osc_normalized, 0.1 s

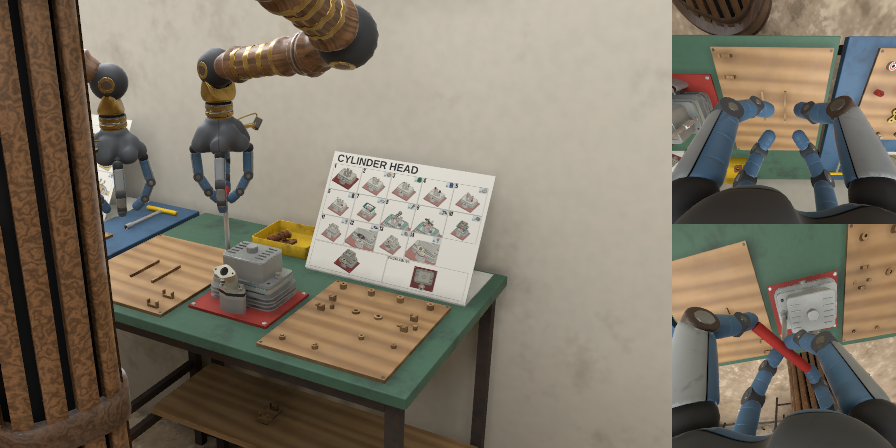R 456 320 230, 0 -1 -100, -60 -80 0, 103, tips 0 -61 178, 15 0 178, 0 61 178, -13 0 178. L 308 525 189, 0 0 -100, -91 42 0, 46, tips 0 33 179, 33 0 179, 0 -33 179, -33 0 179. Base. Camera -441 -1088 807, 61 70 -36, 75 -66 0

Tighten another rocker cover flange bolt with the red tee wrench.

[0.002, 0.001, -0.003, 0.000, 0.000, 0.000, 0.10, 0.000, 0.000, 0.000, 0.000, 0.000, 0.000, 0.000, 0.000, 0.000, 0.000, 0.000, 0.000, 0.000, 0.000, 0.000, 0.000, 0.000, 0.000, 0.53, 0.000, 0.000, 0.000, 0.000, 0.000, 0.000, 0.000, 0.000, 0.000, 0.000, 0.000, 0.000, 0.000, 0.000, 0.000]
